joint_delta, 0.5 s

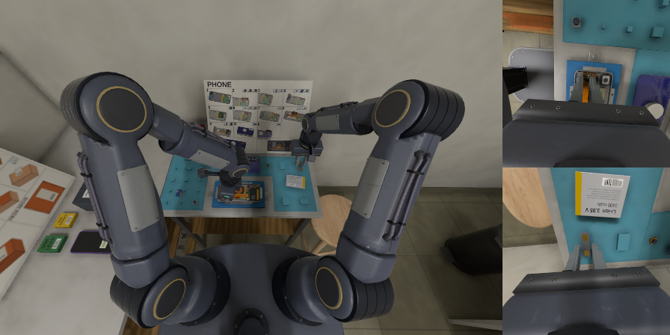R joints -5 43 -7 93 -22 46 16, 508 -209 791, -1 0 -100, 1 100 0, 20. L joints -23 42 6 118 -49 52 -21, 360 107 795, 1 29 -96, 100 -2 1, 11. Torso joints 442. Base. Head 0 56. Camera 45 -1 1443, 56 0 -83, 0 -100 0

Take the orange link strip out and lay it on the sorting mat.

R493442566547499523384492 L562445499460518544384498 B500500500
